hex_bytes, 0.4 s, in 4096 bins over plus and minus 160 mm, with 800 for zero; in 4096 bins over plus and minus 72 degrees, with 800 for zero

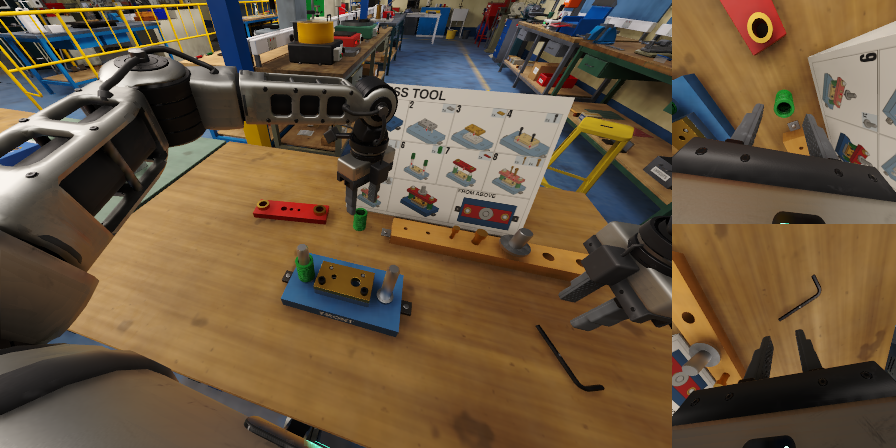R 349 316 138, 0 100 0, -28 0 -96, 32. L 59 329 387, 0 100 0, 77 0 64, 56. Base. Head 19 46. Camera 409, 0 72 70, 100 0 0

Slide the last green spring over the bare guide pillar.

800800800800800800B487F98079A58008007F17E8800800800800800
